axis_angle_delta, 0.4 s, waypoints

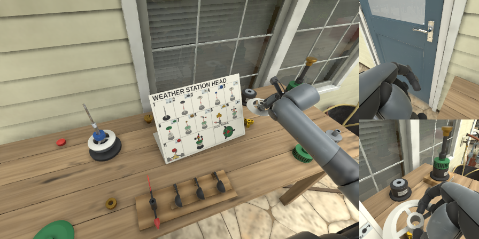R 564 -531 936, 50 28 -82, 39 -92 -8, 13, tips 17 26 108, 26 65 109, 6 45 64, -14 43 56. L 395 656 1084, 40 -41 -82, -61 -79 10, 24, tips 17 -18 107, 26 -74 109, 6 -43 75, -13 -40 67. Base. Head -17 44. Camera 128 -24 1402, 69 -21 -70, -29 -96 0

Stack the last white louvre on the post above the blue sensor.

right position: -0.6 9.3 4.2; rotation: 0.02 0.01 1.00 11.0; gripper: 0.0; thumb: 0.2 0.8 -0.4; index: -0.1 -1.0 -0.5; middle: 0.0 0.0 0.1; ring: 0.0 -0.1 0.1
left position: 0.0 0.1 0.1; gripper: 2.4; thumb: 0.0 0.1 0.0; index: 0.0 -0.1 0.1; middle: 0.0 0.0 -0.1; ring: 0.0 0.0 0.0
base: 0.0 0.0 0.0
